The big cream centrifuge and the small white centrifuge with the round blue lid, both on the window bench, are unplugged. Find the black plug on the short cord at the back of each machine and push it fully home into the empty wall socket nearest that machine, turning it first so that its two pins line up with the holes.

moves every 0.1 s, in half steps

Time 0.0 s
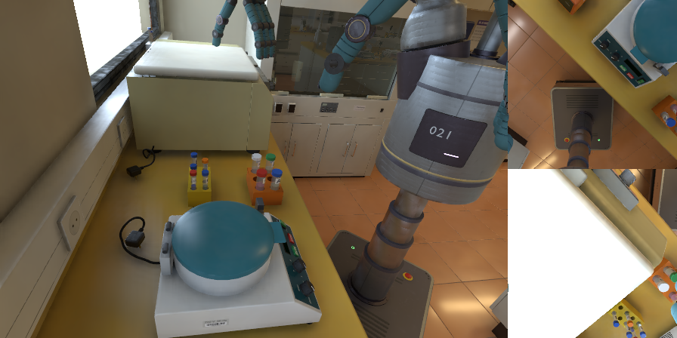C532 R490543531501600500580500440202t500381732i537616735m500616735r463616735e570378520 L554525345500600500420500560202t500620732i537383734m500383734r463383734e648385377

R504496501t500501500i500498500m500498500r500498500 L504496501
Rt500496497i500494501m500494501r500494501
Rt500515505i500477507m500477507r500477507
Rt500517506i500477506m500477506r500477506
Rt500517506i500476505m500476505r500476505
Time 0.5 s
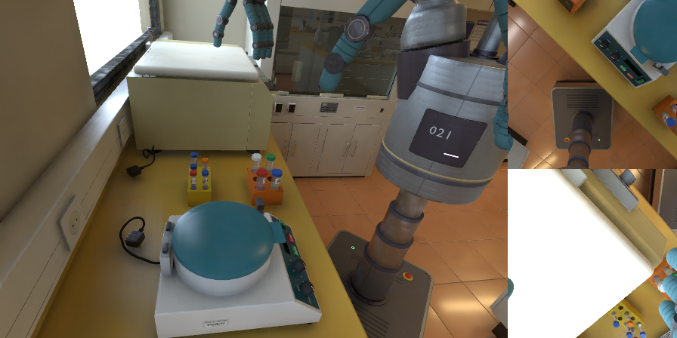C532 R490543531501600500580499440178t500391735i537597740m500597740r463597740e570378521 L554525345500600500420501560202t500620732i537383734m500383734r463383734e648385378

Rt500511503i500476504m500476504r500476504
Rt500508501i500476502m500476502r500476502
Rt500508501i500477501m500476501r500476501
Rt500509501i500483500m500476500r500476500
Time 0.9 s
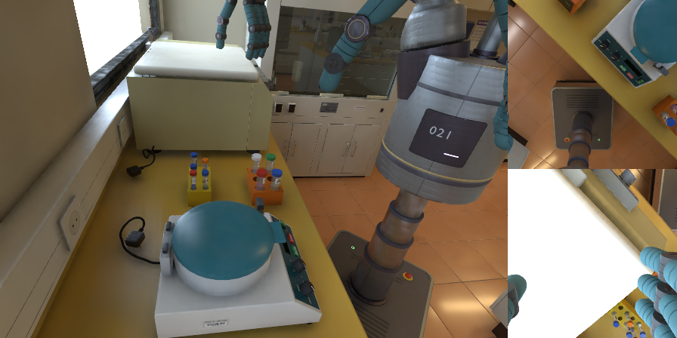C532 R490543531501600500580499440137t500403738i537567743m500567743r463567743e570378521 L554525345500600500420500560202t500620732i537383734m500383734r463383734e648385377

Rt500510500i500487498m500476498r500476498
Rt500511500i500491498m500477498r500477498
Rt500513499i500493498m500477496r500477496
Rt500514498i500493497m500477495r500477495
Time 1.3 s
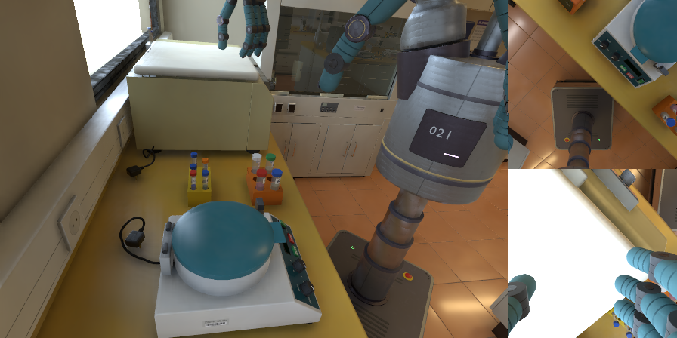C532 R490543531501600500580499440094t500415738i537553741m500537741r463537741e570378521 L554525345500600500420500560202t500620732i537383734m500383734r463383734e648385377

Rt500514498i500493497m500482495r500478494
Rt500515497i500493497m500488496r500478493
Rt500515496i500493497m500494497r500479492
R506494500t500514496i500493497r500479491
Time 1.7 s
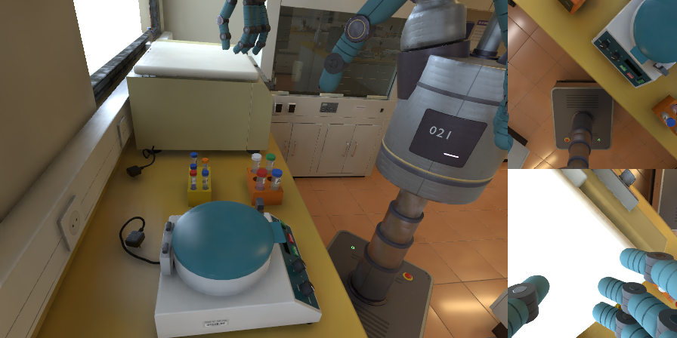C532 R490543531501600500580499440060t500431736i537545738m500519736r463512734e570378521 L554525345500600500420500560202t500620732i537383734m500383734r463383734e648385377

R508492501t500509497i500495497r500480490
Rr500483490
Rr500488491
Rr500492493
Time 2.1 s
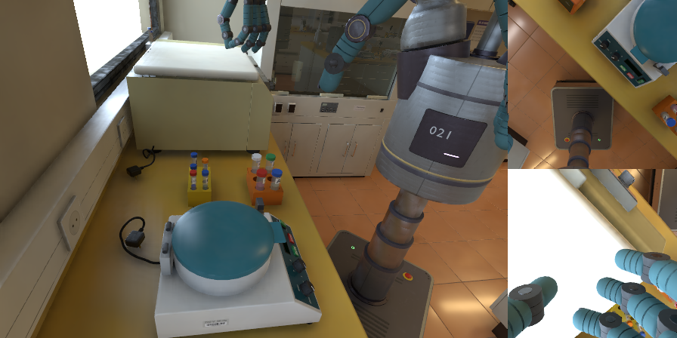C532 R491542531500600500580500440047t500442732i537539734m500518734r463486720e571377520 L554525345500600500420500560202t500620732i537383734m500383734r463383734e648385377

R503498499r500494493
R496496482499500502500r500496494
R485494457501500504500r500496494
R475494426502502507500r500497494
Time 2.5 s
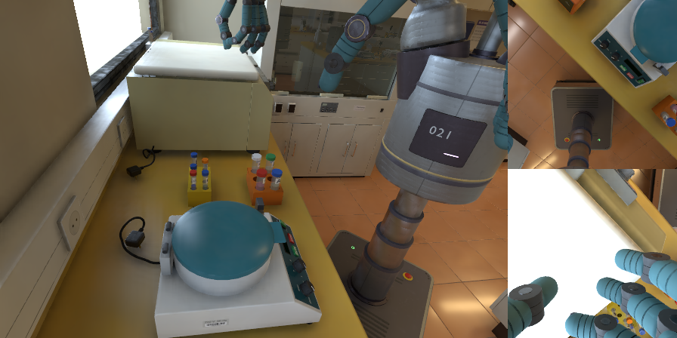C532 R489542527499600500580500440047t500443732i537539734m500518734r463480712e571377519 L554525345500600500420501560202t500620732i537383734m500383734r463383734e648385377

R467494404502502507500r500497494
R461500391501504509500r500497494
R454508389501504511500r500497493
R447522391501504511500r500497493
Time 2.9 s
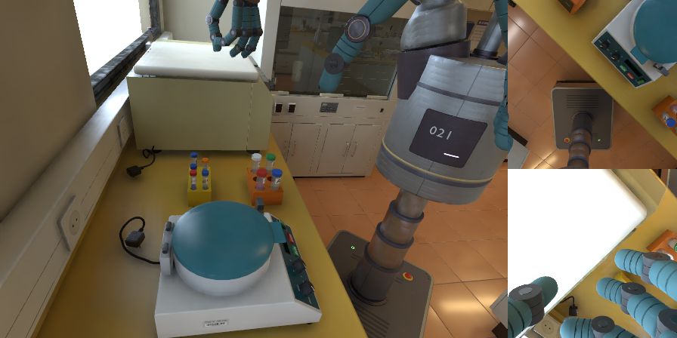C532 R480543506494600502578506438047t500443732i537539734m500518734r463476703e566379517 L554525345500600500420500560202t500620732i537383734m500383734r463383734e648385378

R443534396499506510500r500498493
R440546403496506511500r500498493
R435556412494508511500r500498493
R434566422494508511500r500498493
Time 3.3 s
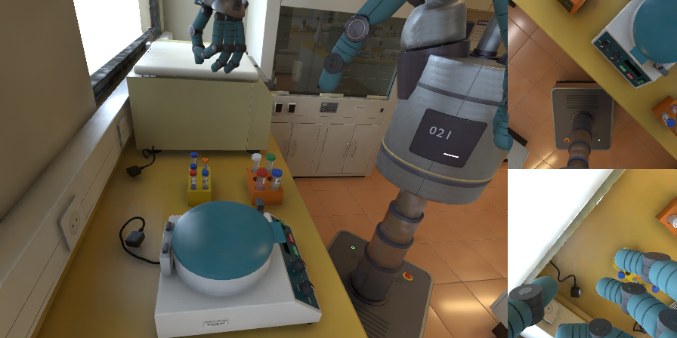C532 R467553486489599501574509434047t500443732i537539734m500518734r463473694e552387514 L554525345500600500420500560202t500620732i537383734m500383734r463383734e648385378

R433574430494508511500r500498493e413570483
R434582439494508511500r500499494
R434586447494510511500r500499496
R433590456493510508500
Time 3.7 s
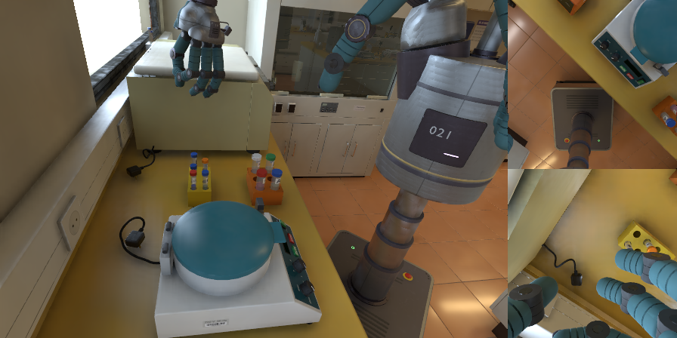C532 R452570472485599499569510429047t500443732i537539734m500518734r463471686e535402509 L554525345500600500420500560202t500620732i537383734m500383734r463383734e648385378

R433592460493510508500
R433594468492510510500
R434596471492510510500
R432598477492512510500
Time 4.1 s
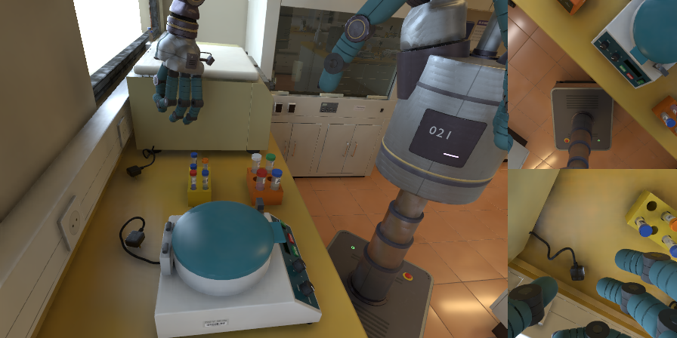C532 R438590464482598496564509423047t500443732i537539734m500518734r463471685e520421504 L554525345500600500420500560202t500620732i537383734m500383734r463383734e648385378

R432598477493512508500
R433596479492512510500
R436590484494510511500
R445578487495510509500
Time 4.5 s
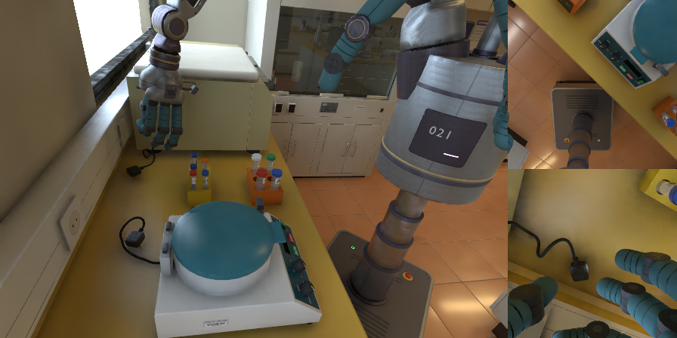C532 R424611458479598493557506418047t500443732i537539734m500518734r463471685e510443499 L554525345500600500420500560202t500620732i537383734m500383734r463383734e648385378

R453564490495508509500
R463548496495506509500
R475534500496506507500
R486516504
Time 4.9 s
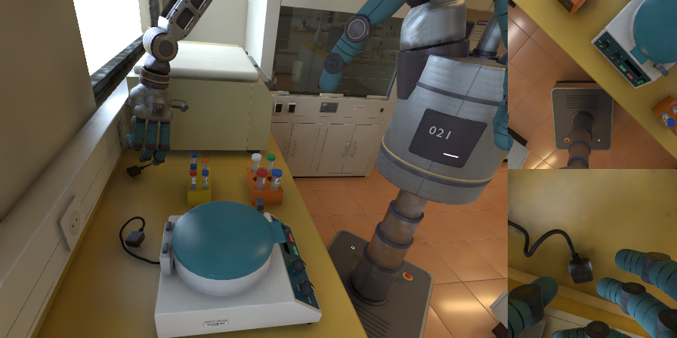C532 R415623455477597491553505415047t500443732i537539734m500518734r463471685e506457497 L554525345500600500420500560202t500620732i537383734m500383734r463383734e648385378

hold
hold
hold
R501496503
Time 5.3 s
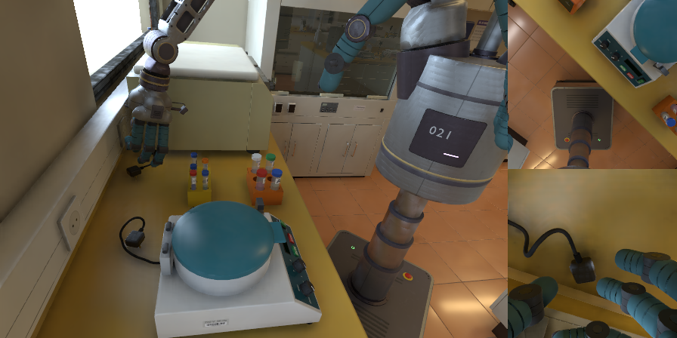C532 R415624456475597491552505415047t500443732i537539734m500518734r463471685e506457496 L554525345500600500420500560202t500620732i537383734m500383734r463383734e648385378

hold
R502500501
R499512497501498503500
R496528494
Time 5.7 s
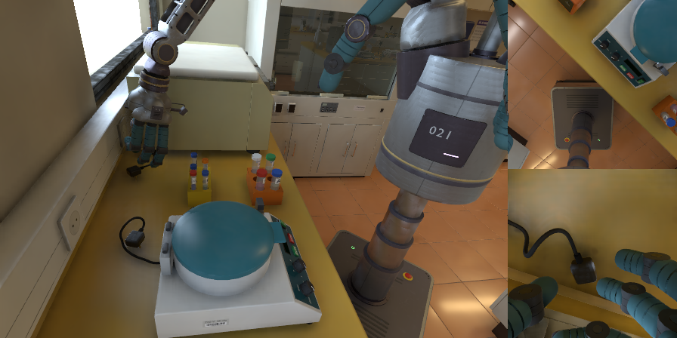C532 R414624456475597491552506415047t500443732i537539734m500518734r463471685e506459496 L554525345500600500420500560202t500620732i537383734m500383734r463383734e648385378

R493542489
R491548490501500503500
R489542490
R490530492
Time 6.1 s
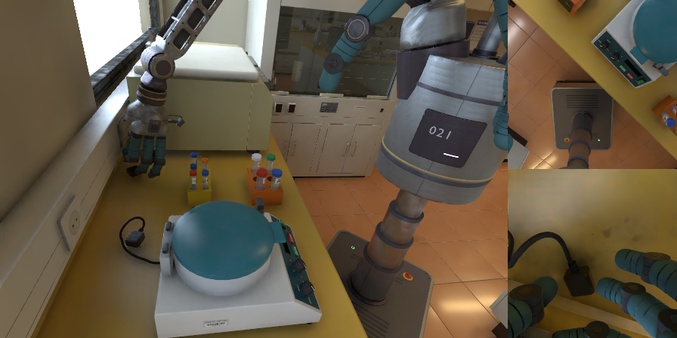C532 R412635453475596492553507415047t500443732i537539734m500518734r463471685e504469493 L554525345500600500420500560202t500620732i537383734m500383734r463383734e648385378

R493516496499500504500
R497510497
hold
hold
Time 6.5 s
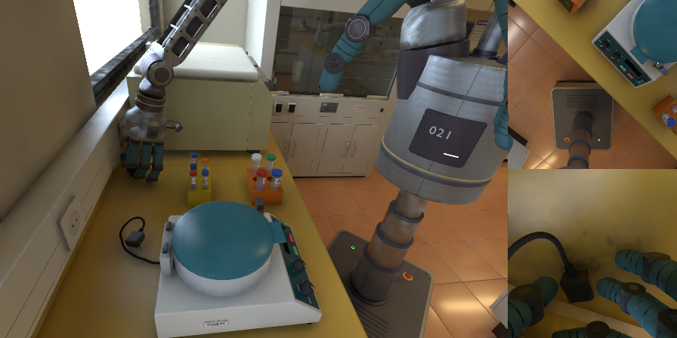C532 R410638453474596491553507415047t500443732i537539734m500518734r463471685e504473492 L554525345500600500420500560202t500620732i537383734m500383734r463383734e648385378

hold
Rt500508500m500492498
Rm500483492
hold
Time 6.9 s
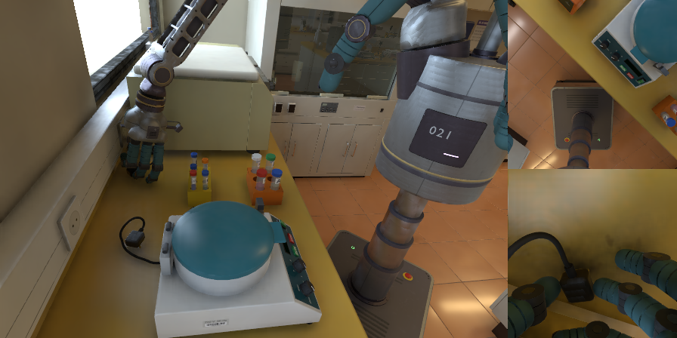C532 R410638453474596491553507415035t500447732i537539734m500510732r463471685e504473492 L554525345500600500420500560202t500620732i537383734m500383734r463383734e648385378

Rt500505500m500485492
Rt500509499m500481490
Rt500513498m500480490
Rt500517496m500480489
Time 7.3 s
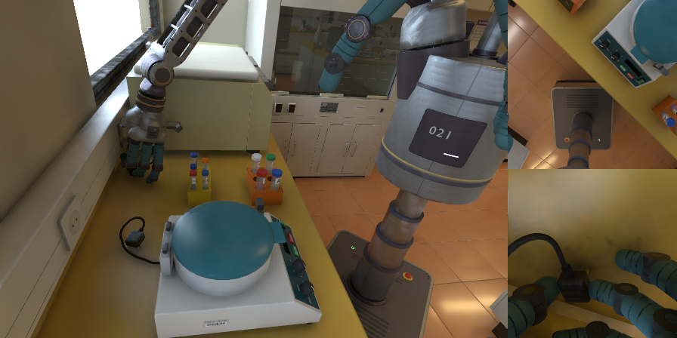C532 R410638453474596491553507415032t500446733i537539734m500507730r463471685e504473492 L554525345500600500420501560202t500620732i537383734m500383734r463383734e648385378

Rt500521495
Rt500524494
hold
hold
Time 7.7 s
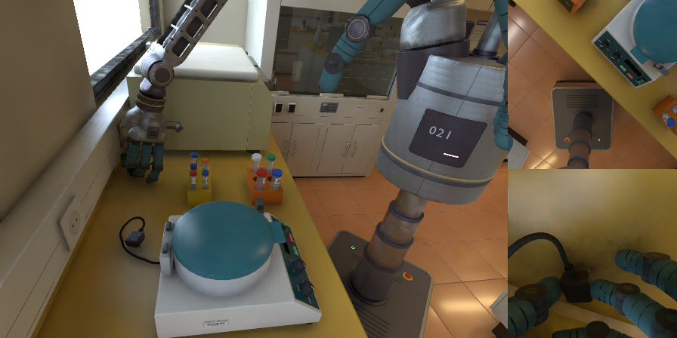C532 R410638453474596491553507415031t500450732i537539734m500509730r463471685e504473492 L554525345500600500420500560202t500620732i537383734m500383734r463383734e648385378

hold
hold
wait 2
R503492499
hold
